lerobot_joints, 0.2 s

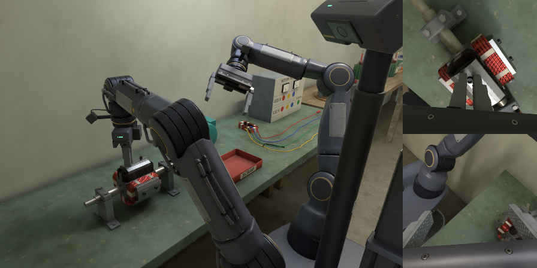R joints 10 18 44 72 24 98 75, 348 -29 330, -36 71 -60, 66 65 37, 110. L joints -12 25 -2 67 -19 91 -123, 510 224 167, 0 0 -100, 73 -68 0, 8. Torso joints 317. Base. Camera -183 600 599, 65 -64 -41, -70 -71 1
{"right_j1.pos": 10.5, "right_j2.pos": 17.6, "right_j3.pos": 44.1, "right_j4.pos": 71.9, "right_j5.pos": 23.7, "right_j6.pos": 98.1, "right_j7.pos": 75.1, "right_grip.pos": 100, "left_j1.pos": -11.8, "left_j2.pos": 25.1, "left_j3.pos": -2.2, "left_j4.pos": 67.5, "left_j5.pos": -18.8, "left_j6.pos": 90.6, "left_j7.pos": -123.1, "left_grip.pos": 7, "t1.pos": 316.8, "forward.pos": 0.0, "left.pos": 0.0, "turn_left.pos": 0.0}

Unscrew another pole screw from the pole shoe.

{"right_j1.pos": 10.5, "right_j2.pos": 17.6, "right_j3.pos": 44.1, "right_j4.pos": 71.9, "right_j5.pos": 23.7, "right_j6.pos": 98.1, "right_j7.pos": 75.1, "right_grip.pos": 100, "left_j1.pos": -16.0, "left_j2.pos": 25.2, "left_j3.pos": -8.6, "left_j4.pos": 67.7, "left_j5.pos": -16.3, "left_j6.pos": 90.0, "left_j7.pos": -95.3, "left_grip.pos": 0, "t1.pos": 316.9, "forward.pos": 0.0, "left.pos": -0.1, "turn_left.pos": 0.0}
